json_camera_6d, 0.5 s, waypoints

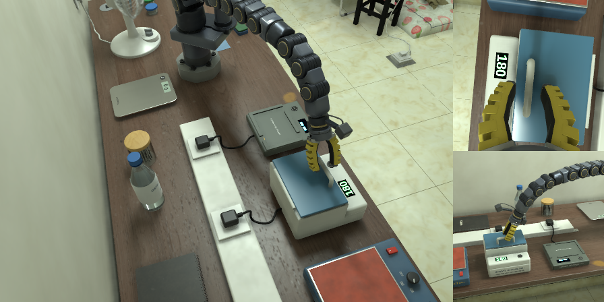R 231 25 861, 21 91 35, -95 27 -13, 32. Camera 854, -8 -64 -76
{"arm": {"position": [0.231, 0.025, 0.861], "rotation": [0.216, 0.305, -0.928, -0.953, 0.274, -0.132], "gripper": 0.032}}

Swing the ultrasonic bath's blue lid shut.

{"arm": {"position": [0.219, -0.033, 0.818], "rotation": [0.219, 0.310, -0.925, -0.953, 0.272, -0.134], "gripper": 0.079}}
